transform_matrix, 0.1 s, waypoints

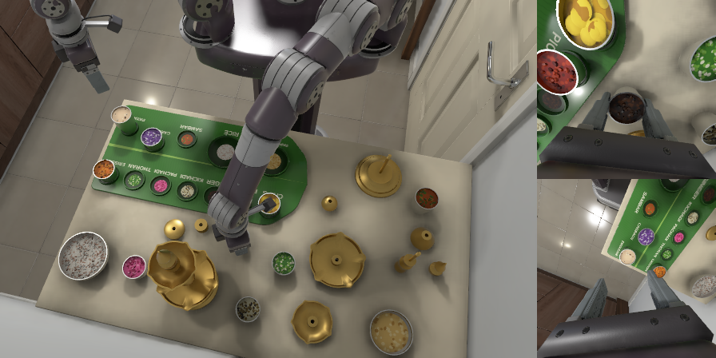R 199 -429 248, 0 -1 -100, 86 51 -1, 70. L 497 -87 31, 0 0 -100, 92 38 0, 55. Base. Camera 754 23 1007, -40 -5 -92, -9 100 -1
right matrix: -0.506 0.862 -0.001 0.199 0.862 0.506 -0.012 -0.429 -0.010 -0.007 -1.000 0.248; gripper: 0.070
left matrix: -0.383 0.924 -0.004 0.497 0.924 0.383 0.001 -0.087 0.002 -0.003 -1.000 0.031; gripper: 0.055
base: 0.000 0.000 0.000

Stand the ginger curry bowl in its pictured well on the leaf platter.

right matrix: -0.502 0.865 -0.001 0.198 0.865 0.502 -0.009 -0.429 -0.007 -0.006 -1.000 0.248
left matrix: -0.374 0.928 0.003 0.459 0.928 0.374 -0.005 -0.110 -0.005 0.001 -1.000 0.091; gripper: 0.044
